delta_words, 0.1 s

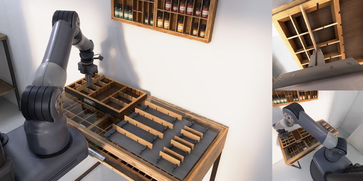R -251 738 1316, 0 100 0, 80 0 -60, 3. Base. Camera 780, 1 51 86, 100 -3 0

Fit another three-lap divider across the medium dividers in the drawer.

R left 1 down 9 tipaway 0 close 3 B500500500
